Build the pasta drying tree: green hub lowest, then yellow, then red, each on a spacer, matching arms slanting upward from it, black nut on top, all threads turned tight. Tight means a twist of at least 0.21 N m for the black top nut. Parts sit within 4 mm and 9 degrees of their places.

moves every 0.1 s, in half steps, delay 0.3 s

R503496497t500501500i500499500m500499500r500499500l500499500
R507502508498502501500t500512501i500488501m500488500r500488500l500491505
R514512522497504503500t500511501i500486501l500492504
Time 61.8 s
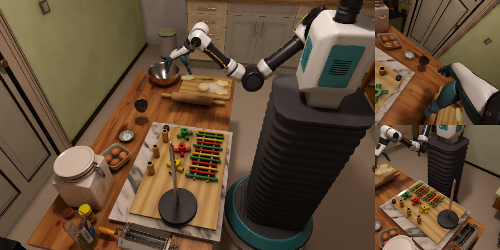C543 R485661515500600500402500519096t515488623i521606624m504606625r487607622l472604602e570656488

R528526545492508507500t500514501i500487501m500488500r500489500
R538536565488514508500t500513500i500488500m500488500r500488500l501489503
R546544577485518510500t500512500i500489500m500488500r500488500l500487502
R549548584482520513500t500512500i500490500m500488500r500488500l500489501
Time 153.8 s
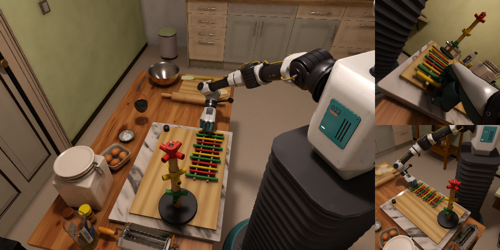C543 R524733478493594466481465408006t517532606i518562608m506543574r490540566l479539560e568643475

Rt500501498i500497498m500500498r500500498l500500498
Rt501504497i501495496m500500497r500500497
Ri501494497m500500497r500500497l501500497
R502490496t501505498i501493497m500500497r500500497
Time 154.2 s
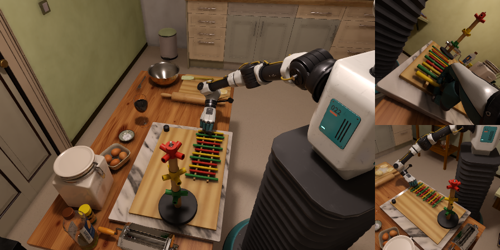C543 R524733478493594466481465408001t517534606i519558608m506543574r490540566l479539560e568643475

R502484496m500500497r500500497l501501497
R500478497t500506498m500500497r500500497
R502476496m500500497r500500497l500500498
R502480496m500500497r500500497l500500498
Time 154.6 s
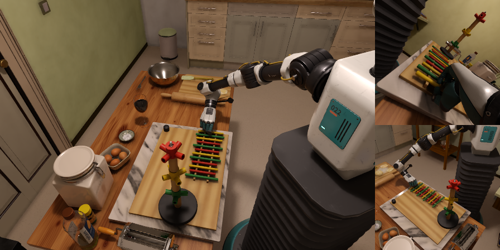C543 R524733477493594466481465408000t518535605i519557607m507543571r490540563l479539557e568642475

Rm500500497l500500498
hold
Ri501493497m500500497r499501498l500501498
hold
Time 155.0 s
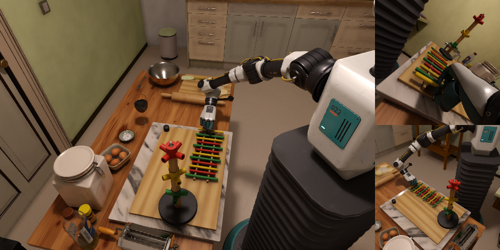C543 R524730478493594466481465408000t517535606i518557608m507544567r491540559l479540554e571638478

R502492496
R502478496i501494496m500501499r500502499l500501499
R498462491501498502500
R484450472500492506500t501505498i501494497
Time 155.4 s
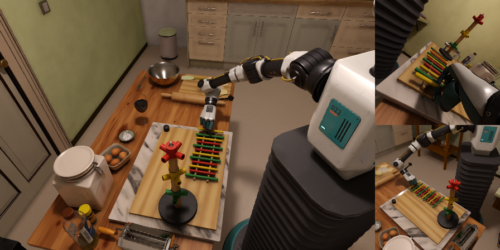C543 R524730478493594466481465408000t517535606i518557608m507544564r490541557l479541552e571638478

R468450448498486507500m500501500
R454454429498484510500i501495497r500501500
R444458417499484508500
R440462412498484507500
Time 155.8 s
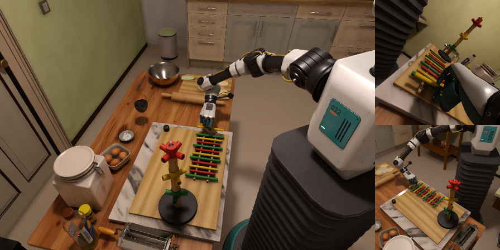C543 R523724476492594466484465408001t517535606i518557608m507545563r490542556l478542551e572631482

R438464413498486507500
R438466413498486507500
R438466413498488504500
R437466412498488504500
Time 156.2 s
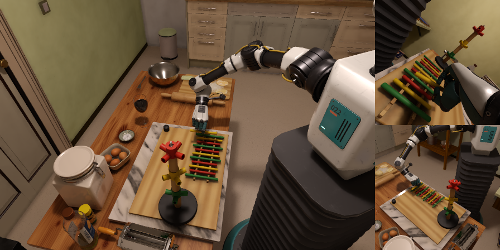C543 R512716460491593464497464407001t518535606i518556608m507545563r490543556l478542551e568625484

R438466413498488504500
R440466412498488504500
R440466412498488504500
R441464411498488504500
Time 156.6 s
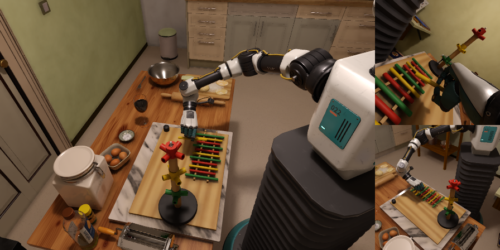C543 R498709442491592462507463408001t518535606i518556608m507545563r490543556l478542551e564632479

R441464411497490503500
R441464411497490503500
R444464411498488501500
R447462411498488501500
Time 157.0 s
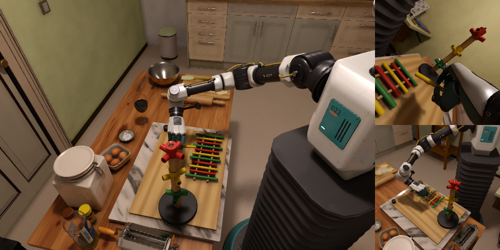C543 R486703425493591460516462409001t518535606i518556608m507545563r490543556l478542551e557644469

R448460410498490501500
R450458409497490500500
R453458409496488501500
R457458408496488501500
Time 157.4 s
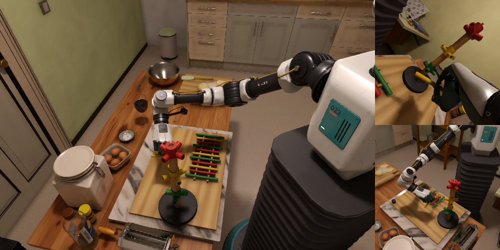C543 R474696406495591458524460412001t518535606i518556608m507545563r490543556l478542551e545652451

R460456405497488500500
R464454404496488498500
R471454406495488497500
R482456412495486497500
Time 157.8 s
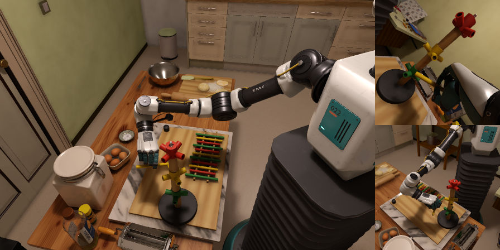C543 R463688388499589455531458415001t518535606i518556608m507545563r490543556l478542551e532651431

R493460422495486497500
R508472445496490498500
R518484471496494498500
R516492491497496500500
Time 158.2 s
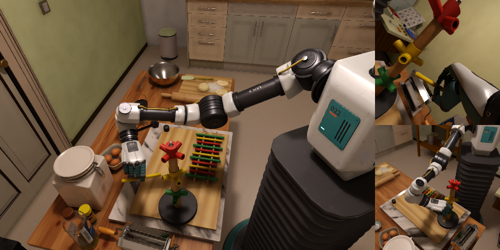C543 R456679368505588452538454420001t518535606i518556608m507545563r490543556l478542551e520640413

hold
R506496498
R506496498499500498500
hold
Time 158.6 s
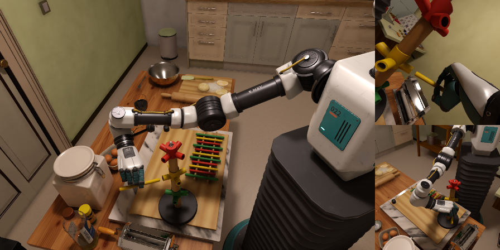C543 R458676360509586450542451424001t518535606i518556608m507545563r490543556l478542551e518638408

hold
hold
hold
hold
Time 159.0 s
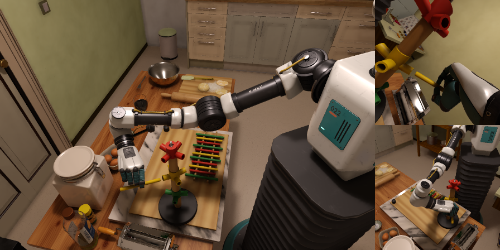C543 R458676360510586449542450424001t518535606i518556608m507545563r490543556l478542551e518638408

R507498502
hold
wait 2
R508498503501498502500
R514498507503496500500
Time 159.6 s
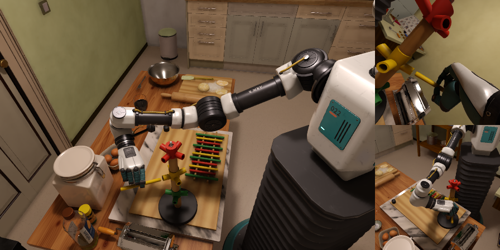C543 R459676361510586449542450424001t518535606i518556608m507545563r490543556l478542551e519639408

R517500507
R515498505
R515500505
R514496504
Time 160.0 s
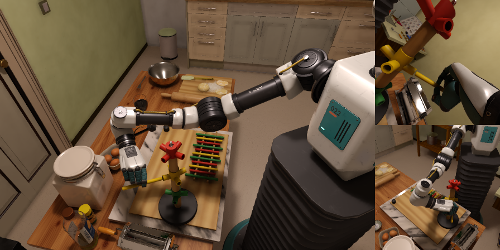C543 R460676362511586450543451424001t518535606i518556608m507545563r490543556l478542551e519640409

hold
hold
hold
hold
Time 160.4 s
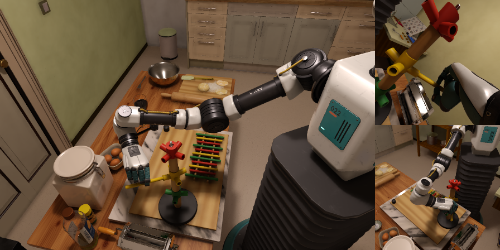C543 R462677363511586451543451424001t518535606i518556608m507545563r490543556l478542551e522643411

hold
R503496497
hold
hold
R503496497
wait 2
Rt500507497i501493496l500500501
R504496499501500502500t501512494i502489493m500499501r500499501
R510498502508504509500t502516491i504485490r500500501
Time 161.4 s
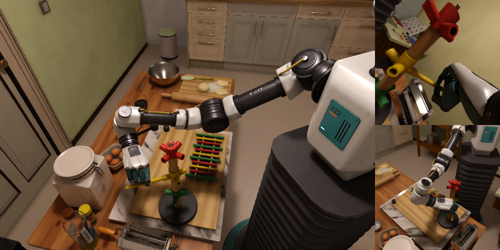C543 R462677362511586450543451424001t518535606i518556608m507545563r490543556l478542551e522643411

R517498507514506517500t502516490
R518498506524508519500t502517490i504484489m500501500r500501499
R515496503529506518500m500501499
R511496498532506515500l501500499
R509498498530506513500
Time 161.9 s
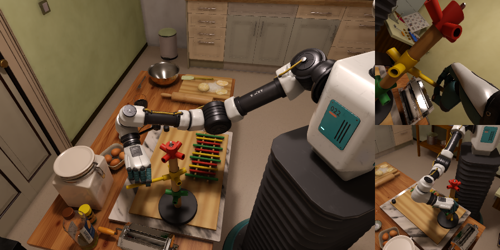C543 R463677363505589455544457421000t518535606i518556608m507544564r490543557l478542552e525648413

R509498498527506513500
R507496499523504512500
R503496497514502507500
R496496495
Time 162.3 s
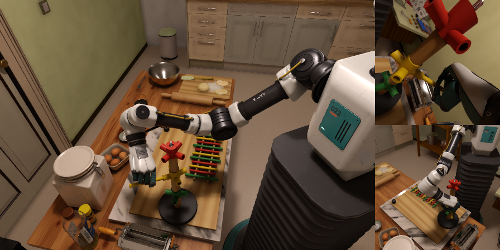C543 R465677364493597475544480412001t518535606i518556608m507545563r490543556l478542551e530654410

hold
hold
hold
R507498502493498498500
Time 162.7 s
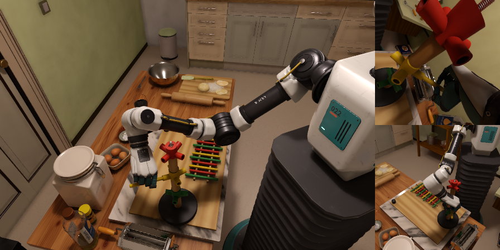C543 R465677364487598486542492410001t518535606i518556608m507545563r490543556l479542551e531655406

R512500505486498493500
R514502507478496490500
R510500505474496488500
R507498505473494487500
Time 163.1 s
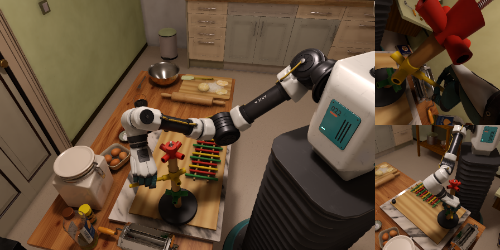C543 R465677364488598484543491410001t518535606i518556608m507545563r490543556l479542551e531655406

R507498505473494487500
R508498503474496488500
R508498503477496491500
R501496502
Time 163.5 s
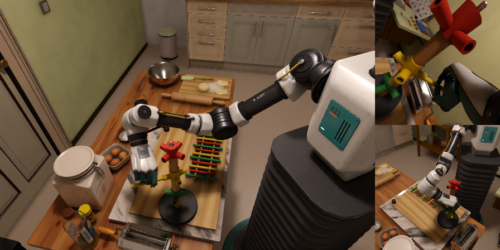C543 R466678365496595468544472414000t517536606i518557608m507545563r490543556l479542551e530654413

R497496497496498498500
R501496492500494500500
R505496490500490500500
R503496492500492500500
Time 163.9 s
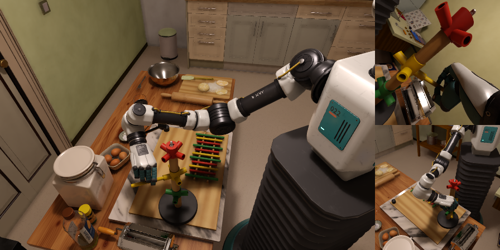C543 R466678365503589454544457421000t517536606i518557608m507545563r490543556l479542551e529652416

hold
hold
R504496499
hold
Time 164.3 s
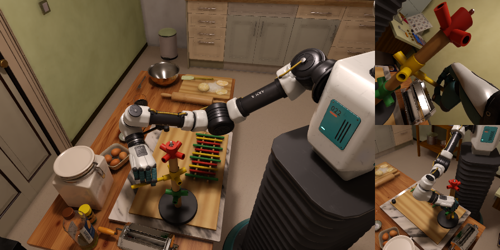C543 R466677364506589454547457423000t517536606i518556608m507545563r490543556l479542551e527650414

hold
Rt502515491i503484490
R503496500500500503500t501508497i502492496
R503496500498502504500t500499500i499500500
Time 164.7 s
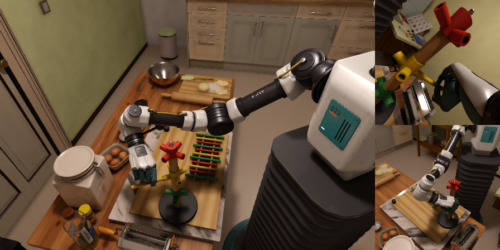C543 R466677363506589454547457423000t517536606i518556608m507545563r490543556l479542551e527650413

R503496500t499497500i499503500
R501492502t500495501i499505500
R495480504t500493500i499509499m500499503r500498502l500499502
R494470511t500496500i499507499m500498507r500499503l500499503
R495472531500506497500i499504500m500498507r500498507l501498506
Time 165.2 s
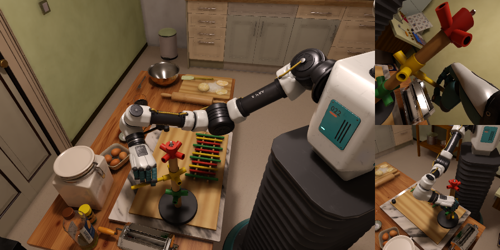C543 R466677364504588454547457423003t517534606i518558608m507545563r490543556l479542551e527651414

R501488552500514494500m500499507r500500505l500499504
R512512577499518493500i500499500m500500505r500499503
R525530590499520493500r499500502l500500502
R534542595499518493500
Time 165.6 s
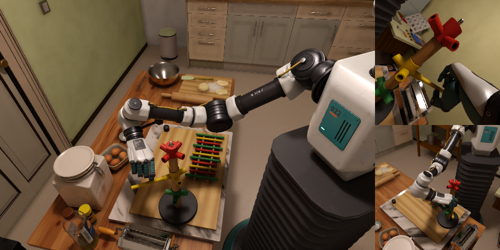C543 R465673368504589454545457422011t517529606i517566608m507543569r490541561l479540555e526649417

R539544591499518493500r500500502
R542544588501516492500l500500502
R546544587502516493500m500500501r500500501
R549544587502516493500r500499501
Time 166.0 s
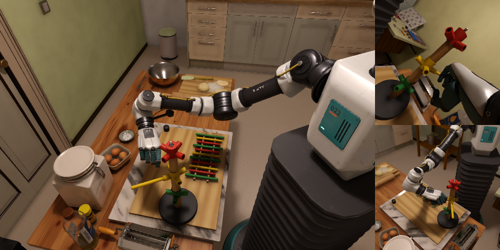C543 R469680387502588453531454417010t517529606i517565608m507543573r490541564l478540558e534652435

R552544587500516494500
R554542583502514496500r500499501l501499500
R556544583503514495500
R558542582503514495500
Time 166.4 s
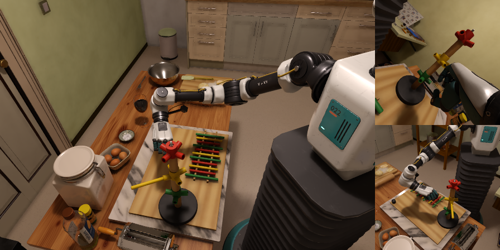C543 R479690405501588453519454413010t517529606i517565608m507543574r490541565l478540559e547651454

R558540582503514495500
R560538581505514496500
R560538581505514496500
R561540582505514496500
